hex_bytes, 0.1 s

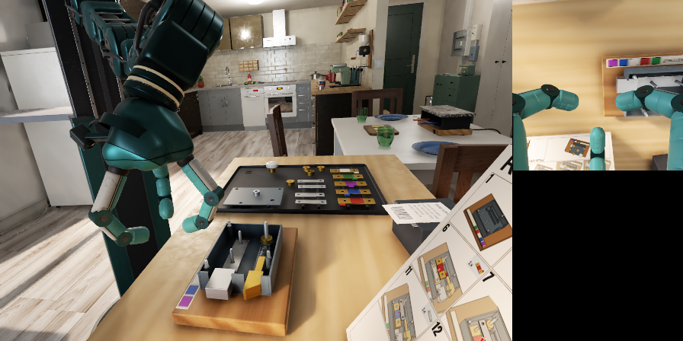R -123 180 319, 0 100 1, 70 0 72, 46, tips 0 -32 136, 27 16 136, -27 15 137. Base. Camera 1154, -2 33 95, 100 7 0

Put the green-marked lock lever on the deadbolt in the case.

7FE8017F68048187FBB09800800800800800800800800800800800800
